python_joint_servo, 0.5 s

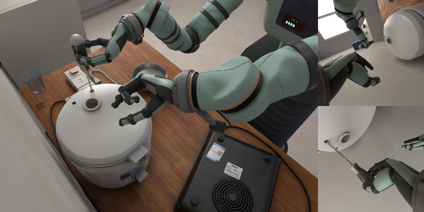R joints 50 16 5 100 21 -69 -59, 684 -269 391, 79 -61 -8, 60 80 -5, 23, tips 12 21 104, 19 57 105, 4 56 105. L joints 127 24 -138 47 37 37 18, 723 -45 427, 85 -25 -47, 28 96 0, 15, tips 13 -20 104, 13 -59 105, 5 -37 62. Torso joints 242. Camera 834 185 778, -39 -45 -80, -76 65 1
right.servo_j([0.875, 0.283, 0.082, 1.749, 0.362, -1.201, -1.023])
right.gripper.move(0.023)
right.move_thumb(0.012, 0.021, 0.104)
right.move_index(0.019, 0.057, 0.105)
right.move_middle(0.004, 0.056, 0.105)
left.servo_j([2.214, 0.410, -2.400, 0.820, 0.645, 0.652, 0.314])
left.gripper.move(0.015)
left.move_thumb(0.013, -0.020, 0.104)
left.move_index(0.013, -0.059, 0.105)
left.move_middle(0.005, -0.037, 0.062)
torso.move(0.242)

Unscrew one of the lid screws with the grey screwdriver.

right.servo_j([0.819, 0.543, 0.070, 1.702, 1.002, -1.049, -1.332])
right.gripper.move(0.008)
right.move_thumb(0.017, 0.036, 0.100)
right.move_index(0.019, 0.049, 0.103)
right.move_middle(0.004, 0.049, 0.102)
left.servo_j([2.212, 0.407, -2.403, 0.814, 0.643, 0.655, 0.317])
left.move_index(0.012, -0.059, 0.105)
left.move_middle(0.005, -0.037, 0.063)
